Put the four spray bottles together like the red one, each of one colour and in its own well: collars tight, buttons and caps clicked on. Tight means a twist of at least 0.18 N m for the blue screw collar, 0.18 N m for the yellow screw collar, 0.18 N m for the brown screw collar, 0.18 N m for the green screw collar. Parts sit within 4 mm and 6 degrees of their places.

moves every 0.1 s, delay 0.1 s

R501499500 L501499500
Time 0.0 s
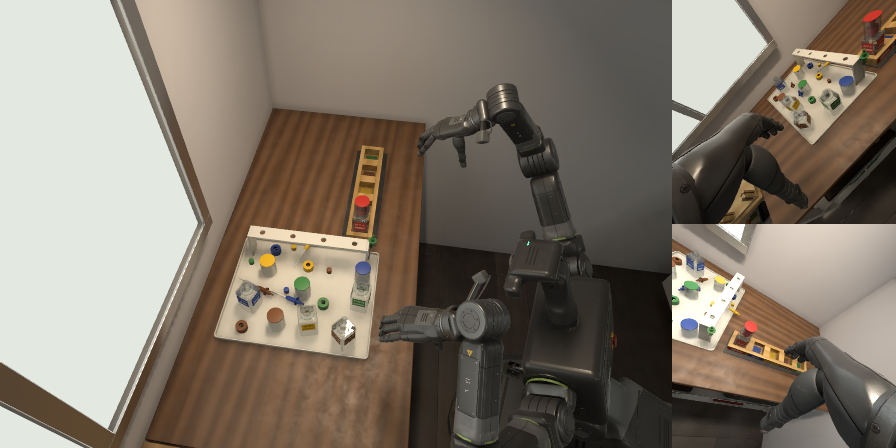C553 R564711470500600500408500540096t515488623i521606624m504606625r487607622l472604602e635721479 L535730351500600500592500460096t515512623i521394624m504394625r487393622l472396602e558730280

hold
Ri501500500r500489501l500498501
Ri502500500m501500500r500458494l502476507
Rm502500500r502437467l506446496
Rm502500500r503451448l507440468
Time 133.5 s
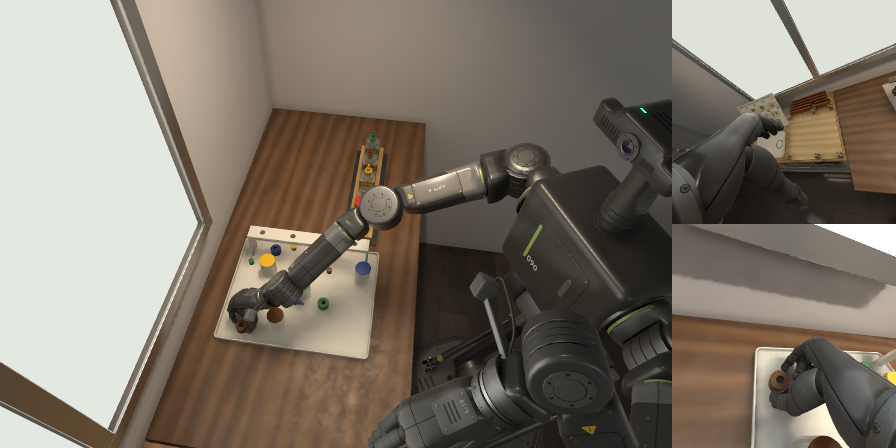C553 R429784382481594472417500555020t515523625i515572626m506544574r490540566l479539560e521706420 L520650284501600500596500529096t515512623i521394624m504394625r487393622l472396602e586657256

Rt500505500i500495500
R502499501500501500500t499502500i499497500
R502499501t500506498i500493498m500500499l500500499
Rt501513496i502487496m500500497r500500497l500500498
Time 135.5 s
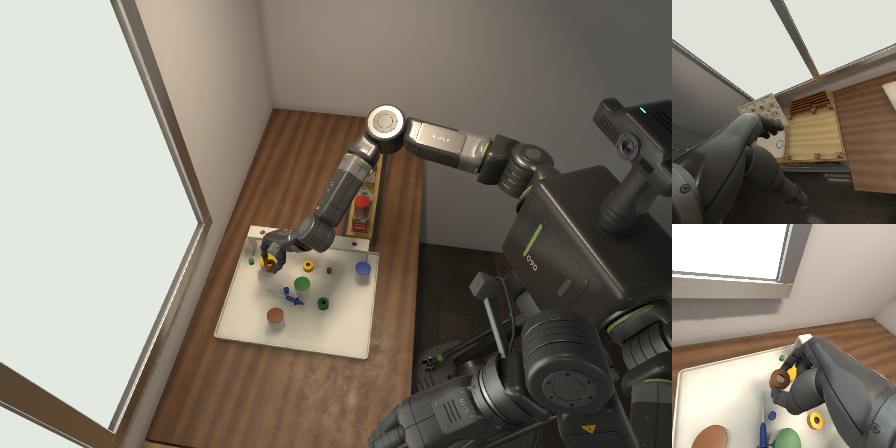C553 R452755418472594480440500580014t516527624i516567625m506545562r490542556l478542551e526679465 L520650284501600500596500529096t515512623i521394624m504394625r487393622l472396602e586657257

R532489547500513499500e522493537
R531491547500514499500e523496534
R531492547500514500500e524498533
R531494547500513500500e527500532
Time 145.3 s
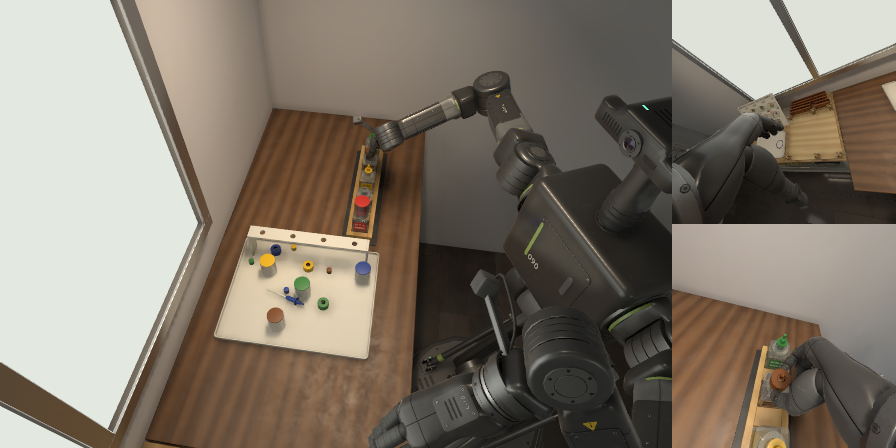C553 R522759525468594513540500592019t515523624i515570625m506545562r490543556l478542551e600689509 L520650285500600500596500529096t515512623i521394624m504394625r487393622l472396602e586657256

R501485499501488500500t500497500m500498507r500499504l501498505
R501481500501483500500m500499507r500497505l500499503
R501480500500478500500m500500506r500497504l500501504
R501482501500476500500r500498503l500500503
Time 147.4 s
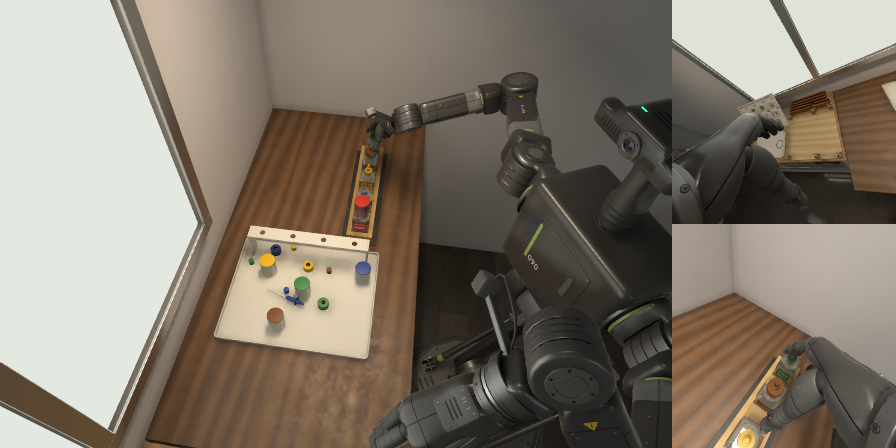C553 R522748526466594499496500600096t515487623i523606624m506606626r490540566l478539559e617689507 L521650285500600500596500529096t515512623i521394624m504394625r487393622l472396602e586657257

R500497499500491499500t500512501i500492501m500492499
R499496500501484497500t500513501i500489501m500489500
R499496500501478496500t500511500i500488500m500488500
R499497500502474496500t500512500i500489500m500488500
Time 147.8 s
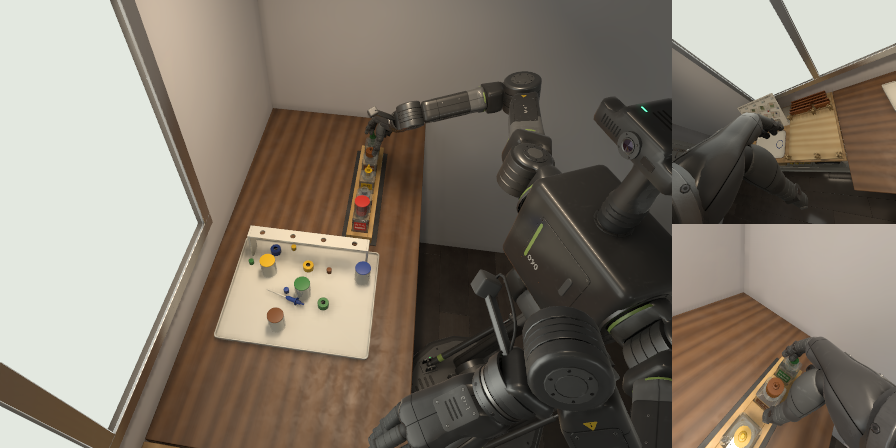C553 R522747526469595494480500598080t515501624i523595626m506596625r490540566l478539559e620686507 L521650285500600500596500529096t515512623i521394624m504394625r487393622l472396602e586657257

R499499500502473496500t500512500i500489500m500488500e509491498
R498500500502472496500t500511500i500489500m500488500
R498500500502472496500t500504500i500490500m500494500
R498501499503472496500t500502500i500495500m500495500
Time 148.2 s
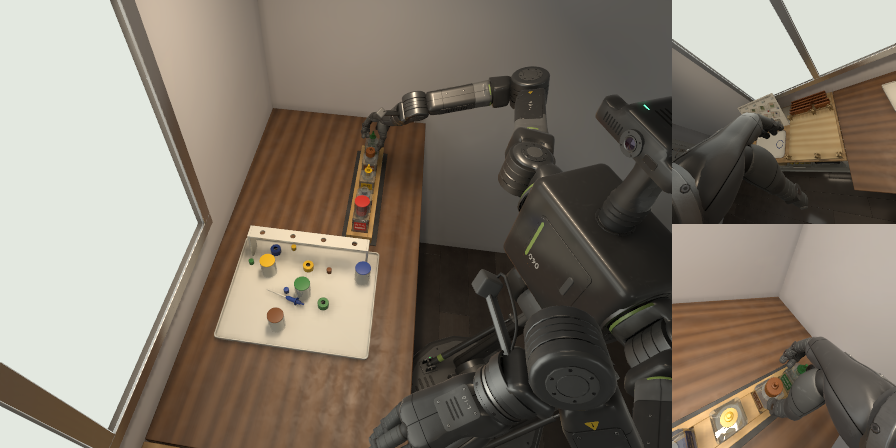C553 R522748526479597486444500583051t515515625i523581626m506581625r490540566l478539559e622681506 L521649285500600500596500529096t515512623i521394624m504394625r487393622l472396602e586657256

R498500499504471497500t500498500i501500500m500499500e495488501
R498500499505471497500t500504500i500498500m500497500r500500499
R498500499505472498500t500501500i500498500r500500499
R498501499505472498500t500503500e494507502
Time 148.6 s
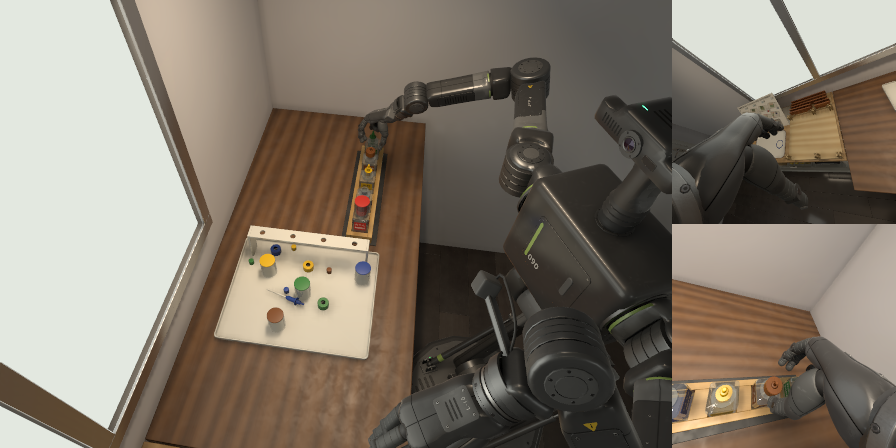C553 R521748526491598485415500553046t515516625i524577626m506578625r490540566l478539559e620677507 L521650285500600500596500529096t515512623i521394624m504394625r487393622l472396602e586657256

R499502499505472498500t500501500r500500501
R499501498505471499500
R499501498505471499500
R499501498505471499500
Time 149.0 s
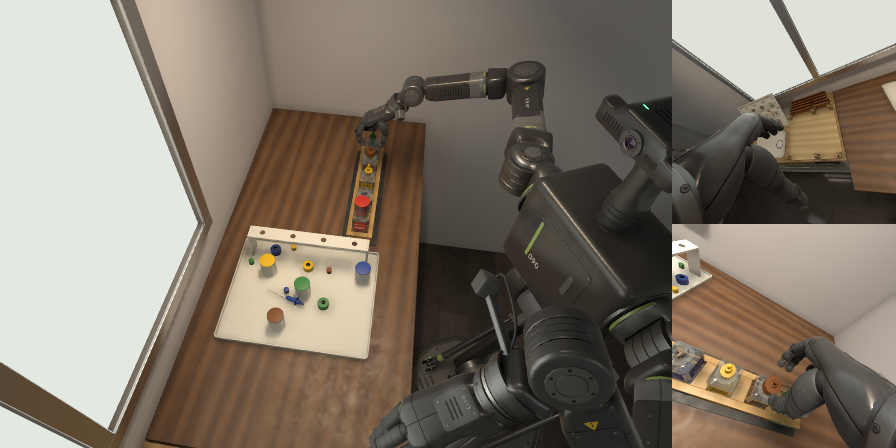C553 R521749526497599489401499516044t515517625i523576626m506577625r490540566l478539560e618683507 L521650285500600500596500529096t515512623i521394624m504394625r487393622l472396602e586657256

R499501498505471500500
R499501498505472501500
R499502498505473501500
R500505499505478501500
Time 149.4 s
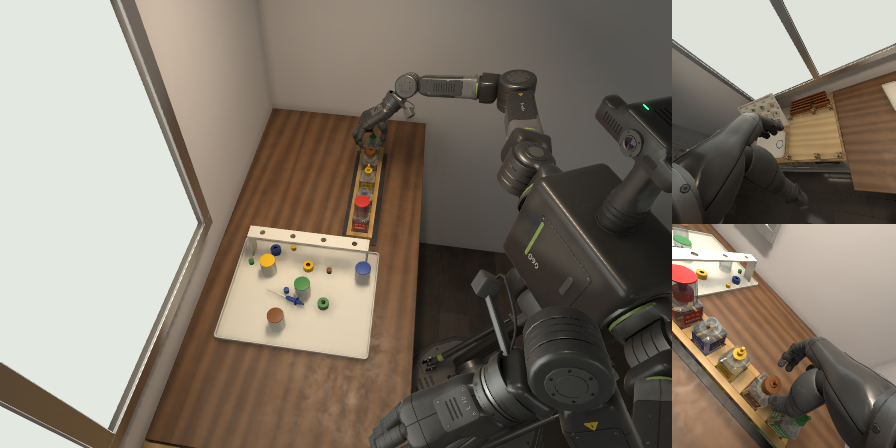C553 R521750526500600496403499475044t515517625i523576626m506577625r490540566l478539560e613689508 L521650285500600500596500529096t515512623i521394624m504394625r487393622l472396602e586657256

R500508499503483501500
R500511499502490500500
R500512499t500503500i500497500m500497500
R500511499t500505500i500494500m500495500
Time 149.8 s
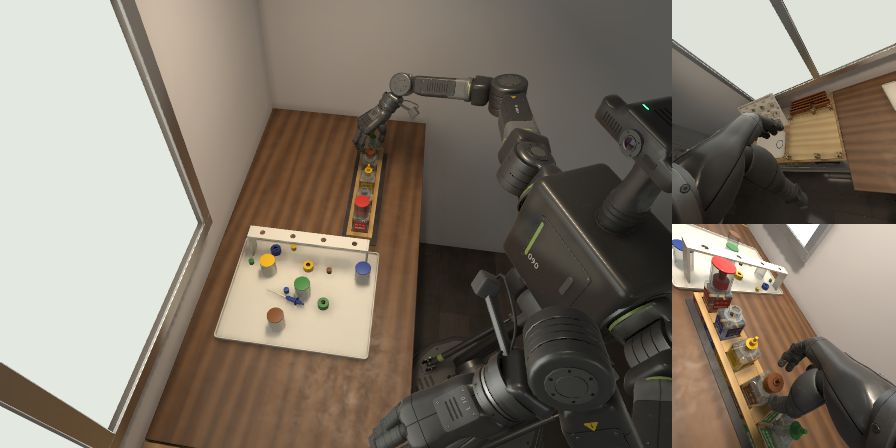C553 R521754526500600500410500456044t515517625i523576626m506576625r490540566l478539560e610691508 L520650285500600500596500529096t515512623i521394624m504394625r487393622l472396602e586657256

R500507499t500505500m500495500
R499503499500499500500t500505500i500494500m500495500
Rt500505500i500494500m500495500
Rt500505500i500494500m500495500
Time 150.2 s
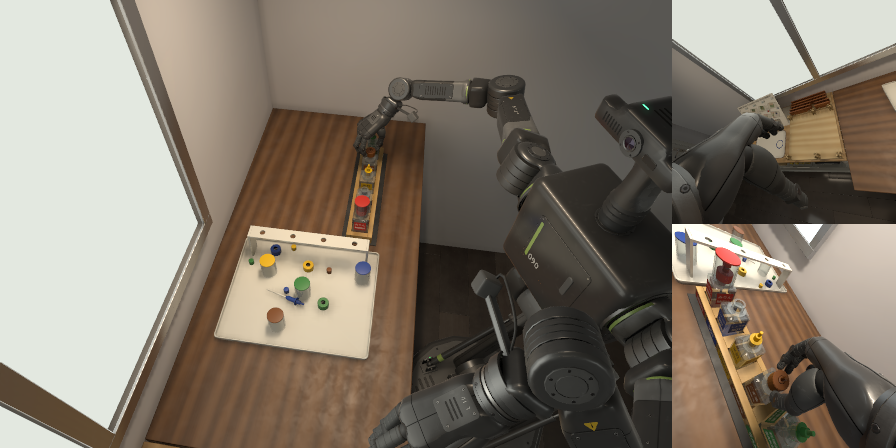C553 R521757526500600500411500455031t515523625i523568626m506570625r490540566l478539560e609692508 L521650285500600500596500529096t515512623i521394624m504394625r487393622l472396602e586657256

R500498499500501500500t499500500m500495500
Ri500499500m500495500
Rt500504499i500497499m500499500
Rt501512498i500495499m500498499r500500499l501500499
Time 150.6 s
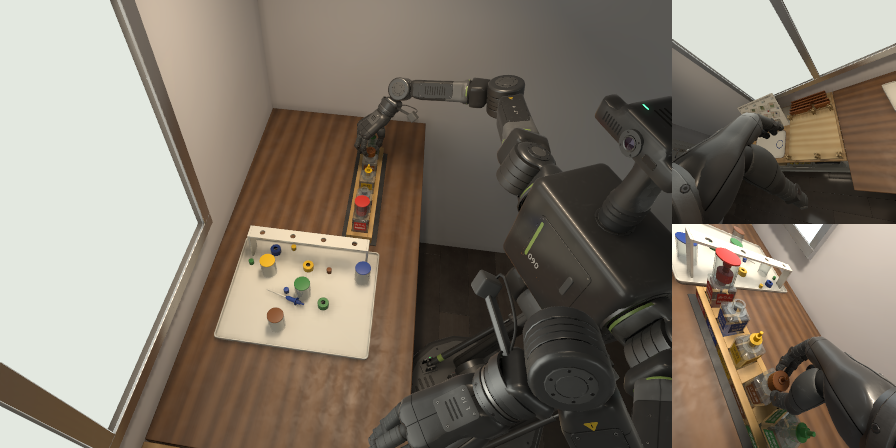C553 R521757526500600500411500455028t515522625i524566626m506565626r490540566l478539560e609691508 L520650285500600500596500529096t515512623i521394624m504394625r487393622l472396602e586657256

Rt502518496i499492498m500495498r500500497l501500497
Rt502521495i498490497m500492497
Rt502519495i498489497r500500497l501500497
R500499499500503500500i498488497r500500497l501501497
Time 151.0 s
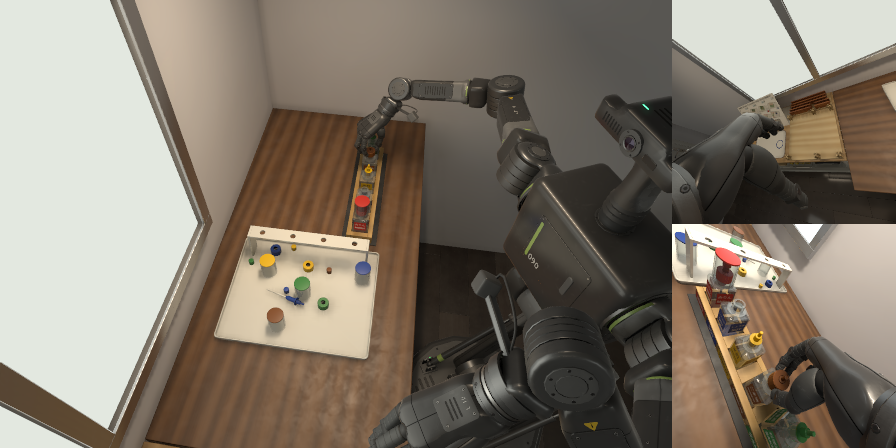C553 R521757526500600500410500455025t515526625i524565626m506565626r490540564l479539557e609691508 L520650285500600500596500529096t515512623i521394624m504394625r487393622l472396602e586657256

R500499499500516500500r500500497
R501499499501531500500r500500497l500500498
R501499499501537500500i499489497r500500497l500500498e518477499
R500499499500535500500
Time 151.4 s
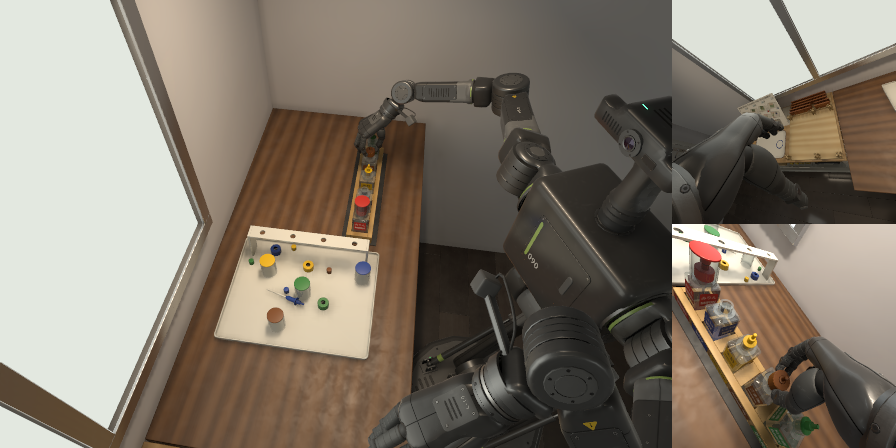C553 R521757526500600501401500483024t514526625i524565626m507565626r490540560l479539554e615686508 L520650285500600500596500529096t515512623i521394624m504394625r487393622l472396602e586657256

R499499499500530500500
R499499498500528500500t504518495r500501498l500501499e500481500
R499499497499528500500
R500499498499530500500e501504500
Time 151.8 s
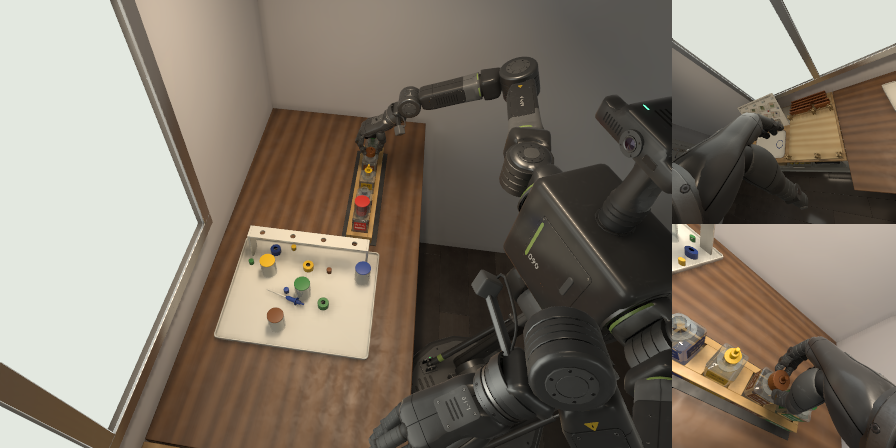C553 R521757526500600500403500526024t514526625i525564626m507565626r490540557l479540552e615678508 L520650285500600500596500529096t515512623i521394624m504394625r487393622l472396602e586657256

R500500499500533500500i497490497r499501499l500501499
R499500500501535500500
R499499499500540500500t505518496m499492497r500502499
R499499499500549500500e474514504
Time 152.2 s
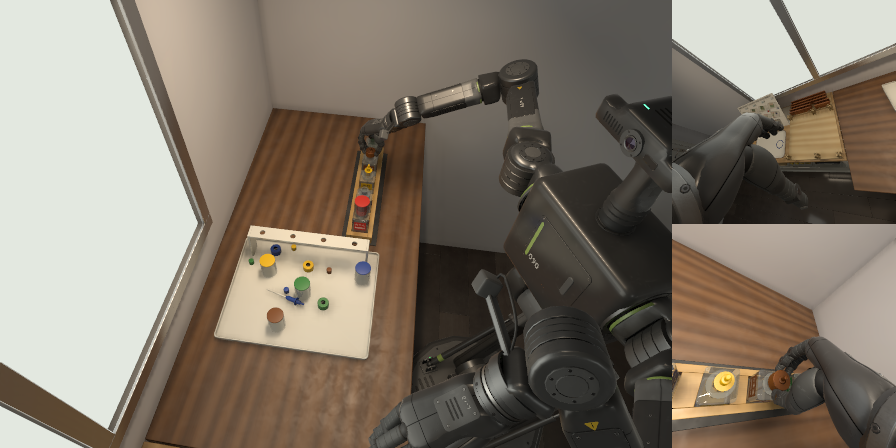C553 R521757526500600500426500567024t514526625i524565626m506565625r490541556l478541551e613682508 L521650285500600500596500529096t515512623i521394624m504394625r487393622l472396602e586657256

R499500499500556499500
R499500499500559499500
R499499499500559499500
R499500498500559499500
